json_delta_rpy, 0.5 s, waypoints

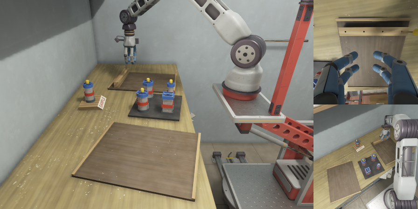R 824 -358 149, 0 1 -100, -10 -99 -1, 35, tips 18 -26 147, 18 26 147, -18 25 146, -18 -25 147. Base. Camera 672 915 531, -1 -88 -48, -100 0 1

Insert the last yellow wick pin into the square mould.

{"arm": {"position": {"x": 35.8, "y": -130.1, "z": -3.0}, "rotation": {"roll": -1.1, "pitch": 0.1, "yaw": -24.0}, "thumb": {"thumb_x": 0.0, "thumb_y": -0.2, "thumb_z": 0.5}, "index": {"index_x": 0.0, "index_y": -0.3, "index_z": 0.5}, "middle": {"middle_x": 0.0, "middle_y": 0.1, "middle_z": -0.1}, "ring": {"ring_x": 0.0, "ring_y": 0.4, "ring_z": 0.1}}, "base": {"forward": 0.0, "left": -0.2, "turn_left": 0.0}}
